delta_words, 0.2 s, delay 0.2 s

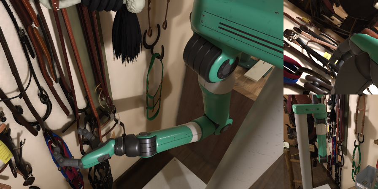R -256 643 391, -83 0 55, -55 0 -83, 80, tips 21 8 153, 30 108 155, 6 108 154. Camera 1744, -1 72 70, 100 1 0

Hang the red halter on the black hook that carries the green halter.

R left 40 down 59 away 6 cw 5 open 1t500499500i500500500m500500500
